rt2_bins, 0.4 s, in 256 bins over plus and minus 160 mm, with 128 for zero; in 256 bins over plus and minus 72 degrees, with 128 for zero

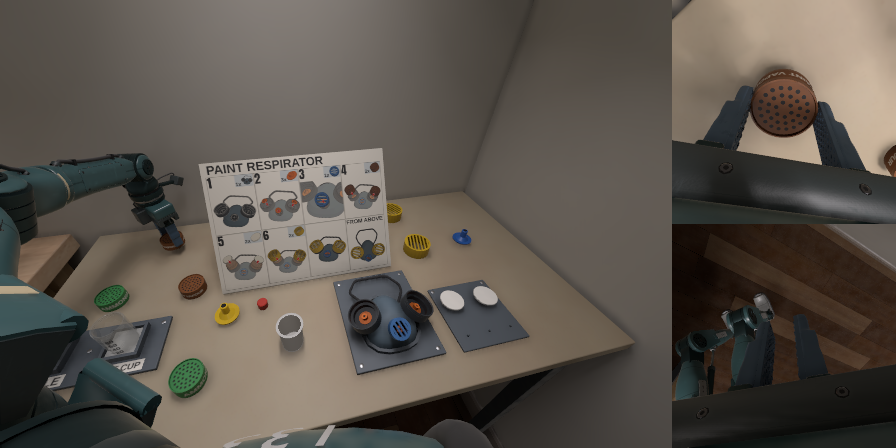R 291 -402 1004, -1 -2 -100, -24 -97 2, 19. L 423 660 882, 1 0 -100, -20 -98 0, 55. Base. Head 23 38. Camera 109 34 1352, 72 31 -62, 39 -92 0

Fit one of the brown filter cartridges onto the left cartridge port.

0 128 128 128 128 128 128 211 87 88 142 124 125 128 150 128 128 128 128 128
